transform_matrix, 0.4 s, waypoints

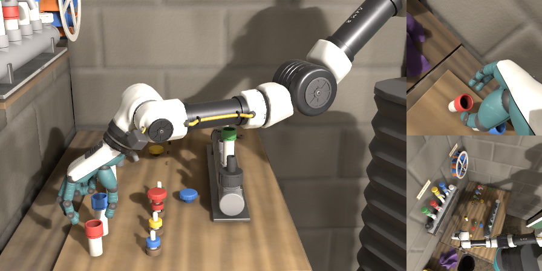R 665 -257 99, 0 0 -100, 97 -23 0, 47, tips 14 16 124, 24 78 126, 6 78 126, -10 40 66, -22 39 59. Base. Camera 831 610 552, -39 -86 -33, -91 42 0
matrix: 0.228 0.974 0.002 0.665 0.974 -0.228 0.003 -0.257 0.003 0.001 -1.000 0.099; gripper: 0.047; thumb: 0.014 0.016 0.124; index: 0.024 0.078 0.126; middle: 0.006 0.078 0.126; ring: -0.010 0.040 0.066; little: -0.022 0.039 0.059
base: 0.000 0.000 0.000

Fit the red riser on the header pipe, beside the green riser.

matrix: 0.228 0.974 0.001 0.663 0.974 -0.228 0.003 -0.258 0.003 0.001 -1.000 0.083; index: 0.024 0.077 0.126; little: -0.021 0.039 0.059
